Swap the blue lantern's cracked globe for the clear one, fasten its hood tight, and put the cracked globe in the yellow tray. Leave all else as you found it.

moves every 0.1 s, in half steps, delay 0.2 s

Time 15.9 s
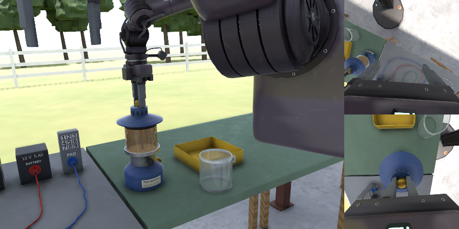C514 R472546465500600500563500422023e547459460 L453498375500600500437500423110e489433308

R505508496500386500500e492508498
R506508497498386499500e493510501
R507508495498386499500e491508500
R507508495501386498500e493506496
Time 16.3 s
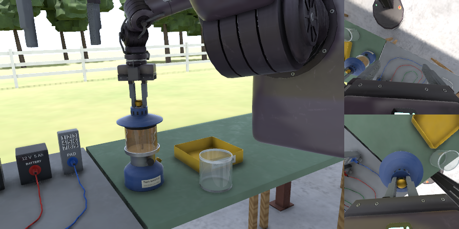C514 R472546465500600500600500495023e547458460 L453498375500600500437500423110e489433308

R507508495501386498500e493506496
R509508496499388497500e492508498
R509508496499388497500e492508498
R509508496499386497500e492508498
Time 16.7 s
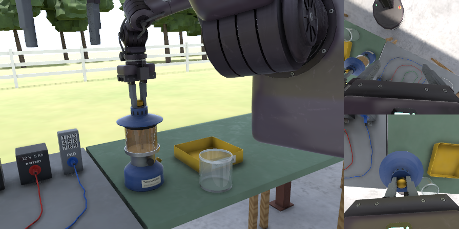C514 R472546465500600500570500571023e547458460 L453498375500600500437500423110e489433307

R510508499499386497500e493506496
R510508499499386497500e493506496
R510508499501388498500e494506499
R512508500501388498500e494506499
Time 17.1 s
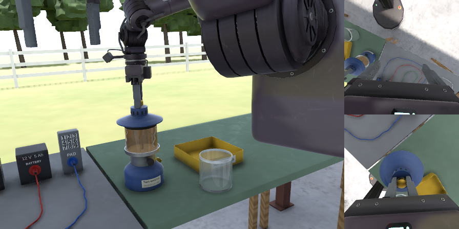C514 R471546465500600500494500600023e547458460 L453498375500600500437500423110e489433307

R511508501501386498500e493504496
R509508500501386498500e492506498
R508508502501388498500e493510501
R508508502501394498500
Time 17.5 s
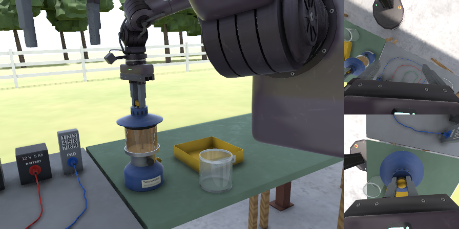C514 R472546464499600500422499562023e547457460 L453498375500600500437500422110e489433308

R508508502501404498500
R508508502501430498500
hold
R507508504500490500500
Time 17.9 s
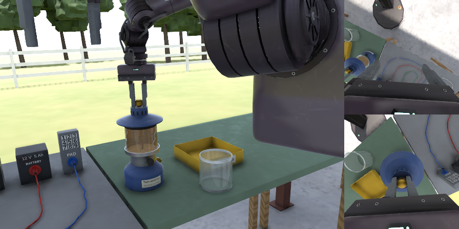C514 R472546464499600501400499494023e547456458 L454498375500600500437500423110e489433308

hold
hold
R507508504501500498511
hold
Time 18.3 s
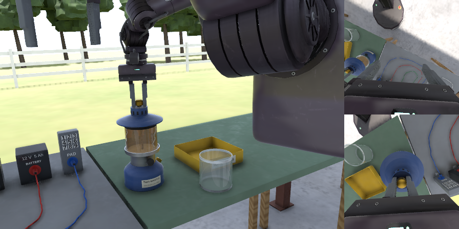C514 R472546464499600500401499486023e548455458 L453498375500600500437500423110e489433308

hold
hold
hold
hold
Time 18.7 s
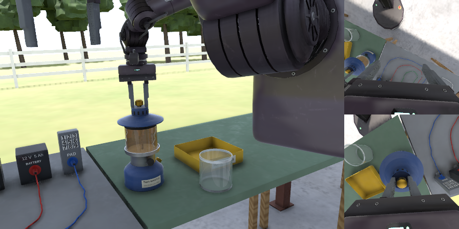C514 R472546465499600501401500486034e547455458 L453498375500600500437500423110e489433308

R506508501500518500500
R506508501500550500500
R505510503500580500500
R504512500500600500500
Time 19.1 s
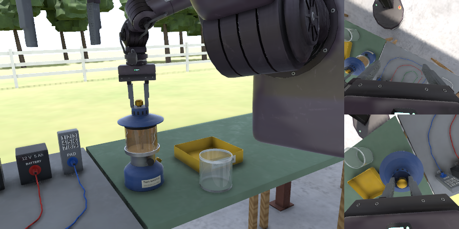C514 R472546465500600500400500497034e547455458 L453498375500600500437500423110e489433308

R503514499500608500500
R501514498500610500500
R501516498500610500500
R503518499501610498500e493520505
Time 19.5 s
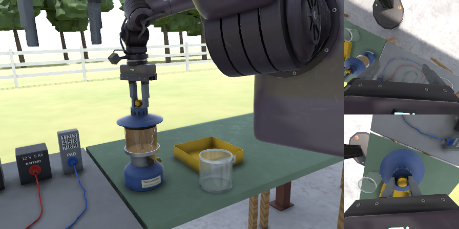C514 R472546465500600500425500566034e547460462 L454498375500600500437500423110e489433308

R504518500501612498500e492508498
R506518501501612498500e495506497
R503518502500612500500e495512502
R503518502501612498500e493512501
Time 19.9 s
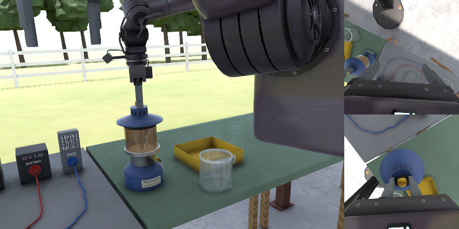C514 R472546464500600500498500600034e546463463 L454498375500600500437500423110e489433308

R503518502501612498500e493510501
R503518502501612498500e496508500
R505518503501612498500e495512502
R504518505501612498500e495512502
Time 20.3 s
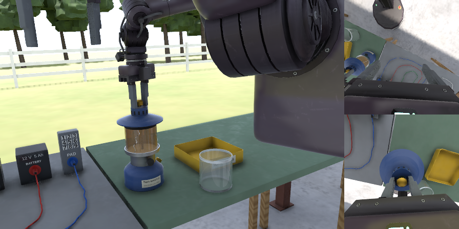C514 R472546464500600500573500568034e546463463 L453498375500600500437500423110e489433308

R505518503498612499500e495510502
R504518500498612499500e495508502
R504518500498612499500e495508502
R505518498500612500500e495512504
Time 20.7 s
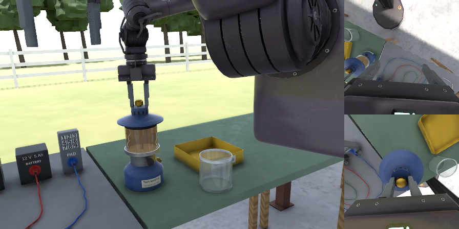C514 R472546465500600500600500491034e546463463 L454498375500600500437500423110e489433308

R507518499498610499500e497514505
R504518500498610499500e496510503
R504518500500612500500e496506500
R504518500500612500500e497512505
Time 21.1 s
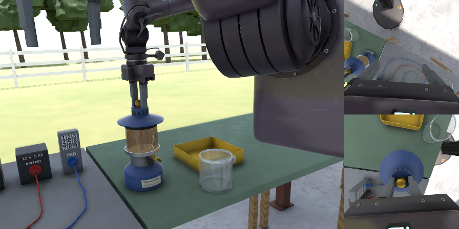C514 R472546465499600500568500427034e546463463 L454498375500600500437500423110e489433308

R504518500500612500500e497514505
R503518499500612500500e496508503
R503518499500606500500e497512505
R500518500500594500500e495520509
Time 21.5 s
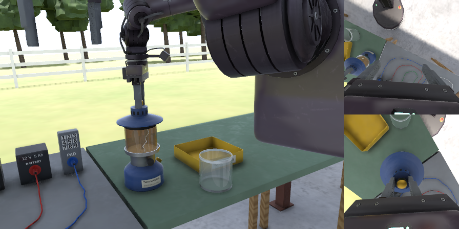C514 R473546465500600500481500402034e546463463 L454498375500600500437500423110e489433308

R502518501500568500478
R502518501500532500500
hold
hold
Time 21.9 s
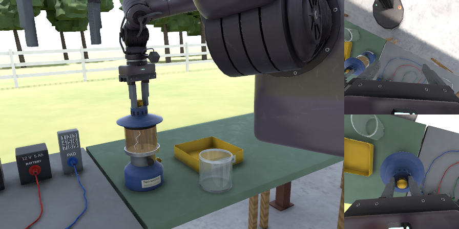C514 R472546465500600500429500429034e546465464 L454498375500600500437500423110e489433308

hold
hold
R503518502500480500500
R503518502500448500500
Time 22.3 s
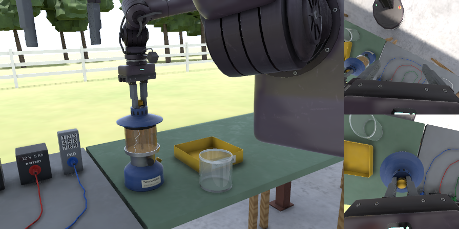C514 R472546464500600500428500430023e546465464 L454498375500600500437500423110e489433308

R503518502500418500500
R503518502500398500500e500486488
R503518502500388500500e500480484
R503518499500386500500
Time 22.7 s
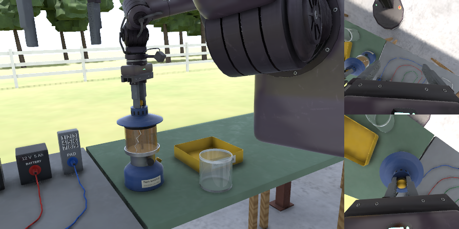C514 R472546465500600500464500407023e546463464 L454498375500600500437500423110e489433308

R503518499500386500500e495496493
R503518499498386499500e494506499
R504518497498386499500e494508499
R504518497500386500500e494506499
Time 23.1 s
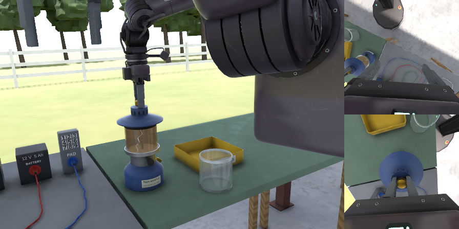C514 R472546465499600500536500407023e547459460 L454498375500600500437500423110e489433308

R505518496501386498500e493510501
R505518496501386498500e492512502
R506518494499386497500e493512501
R507518495499386497500e493510501
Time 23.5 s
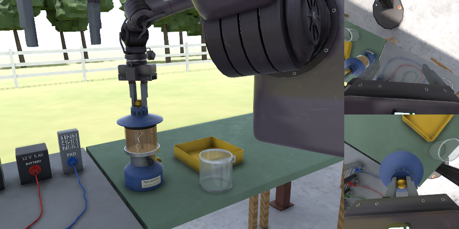C514 R472546465499600500597501474023e547458460 L453498375500600500437500423110e489433308

R507518495499386497500e494508499
R509518496499386497500e494508499
R509518496499386497500e494510499
R509518496499386497500e494508499
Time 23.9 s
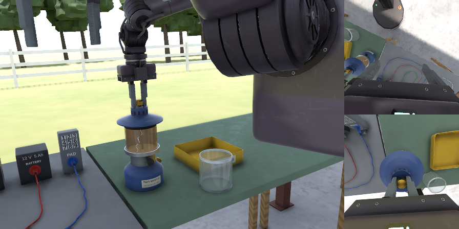C514 R472546465500600500584500554023e547458460 L453498375500600500437500423110e489433308

R511518497499386497500e493510501
R511516497499386497500e495510502
R511516497501386498500e495510502
R512516500501388498500e495510502
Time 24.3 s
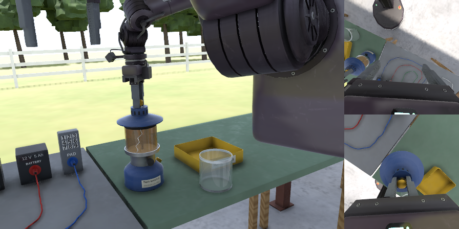C514 R471546465499600500515500599023e547458460 L453498375500600500437500422110e489433308

R512516500499388497500e493510501
R511516501499386497500e494506499
R511516501501386498500e494506499
R510516503501388498500e492500493
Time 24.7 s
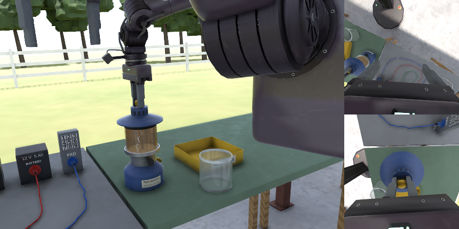C514 R471546464499600500437499578023e547458460 L453498375500600500437500422110e489433308

R510516503501394498500e493492487
R510516503501404498500
R507516504501430498500
R507516504501466498500
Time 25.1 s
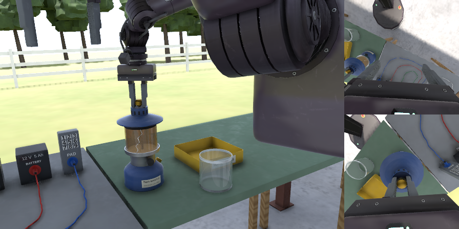C514 R472546464499600500400499509023e547456458 L454498375500600500437500423110e489433308

hold
hold
R507516504501498498510
hold
hold
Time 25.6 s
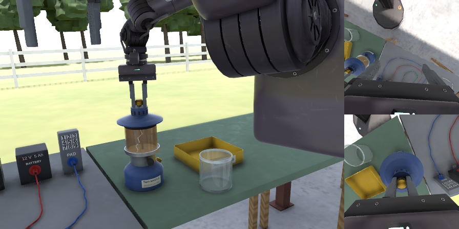C514 R472546464499600500401499486023e548454457 L454498375500600500437500423110e489433308

hold
hold
R510516503499500497500
R510516503501506498500
R510518503500534500500
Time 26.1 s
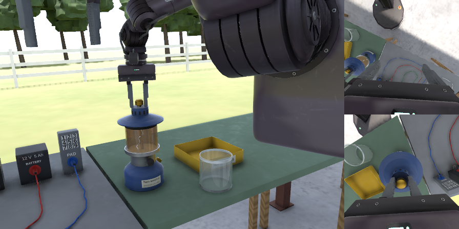C514 R471546464499600500401499486033e547454456 L453498375500600500437500423110e489433308

R509518505500566500500
R506520501500592500500
R503522499502606501500
R502522497500610500500
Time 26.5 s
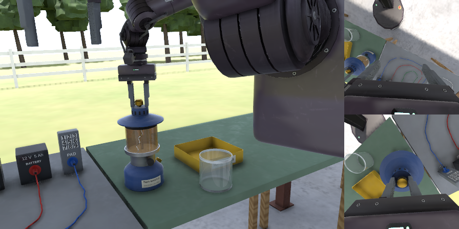C514 R472546465500600500400500504033e547456458 L454498375500600500437500423110e489433308

R500524496500610500500
R501524498501610498500
R501524498501612498500e492526509
R502524501501612498500e494518506
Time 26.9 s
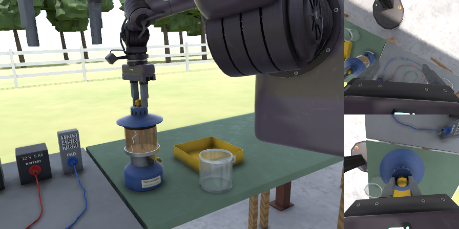C514 R473546465500600500432500573034e546461462 L454498375500600500437500423110e489433308

R502524501501612498500e495516504
R503524502501612498500e495512502
R503524502501612498500e496508500
R503524502501612498500e496512503
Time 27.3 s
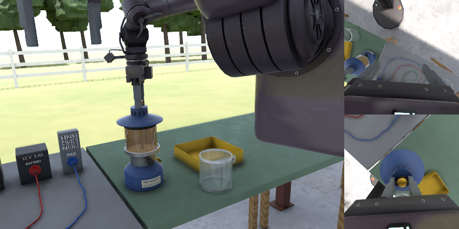C514 R472546464500600500519500598034e546463463 L454498375500600500437500423110e489433308

R505524503499612497500e494516503
R505524503499612497500e496512503
R506524501501612498500e498510503
R508524502498612499500e497510505
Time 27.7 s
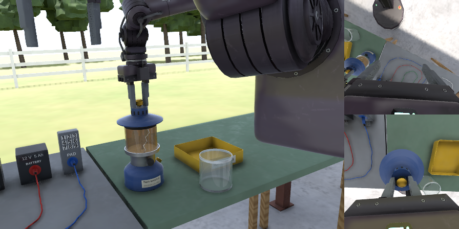C514 R472546464500600500586500552033e546464463 L454498375500600500437500423110e489433308

R506524501498612499500e497512505
R504524497498610499500e495514504
R504524497500612500500e496514507
R505524498498612499500e496514507
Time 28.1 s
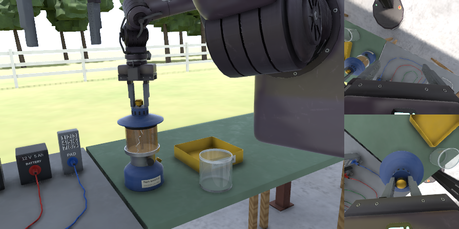C514 R472546465500600500598500481033e546463463 L454498375500600500437500423110e489433308

R505524496498610499500e498516508
R505524498500612500500e497514505
R505524498500612500500e498508503
R504524497500612500500e495512504
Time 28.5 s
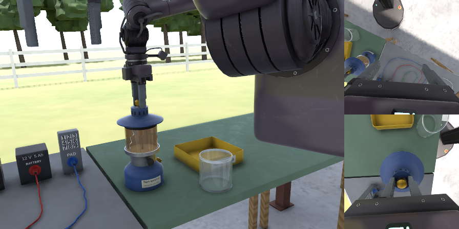C514 R472546465500600500552500414033e546464463 L454498375500600500437500423110e489433308

R499524497500610500500e497514505
R501524498500600500500e495520509
R501524498500584500500e496524511
R503524499500550500479
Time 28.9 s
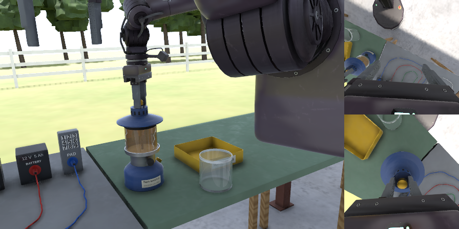C514 R473546465499600500461500408034e546464463 L454498375500600500437500423110e489433308

hold
hold
hold
hold
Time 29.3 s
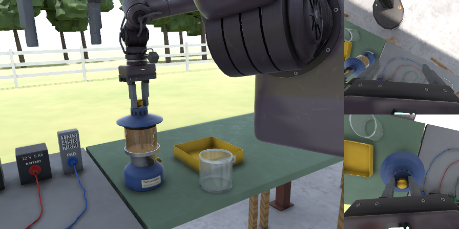C514 R472546465499600500429500430034e546465464 L454498375500600500437500423110e489433308

hold
hold
hold
R503524502498480499500
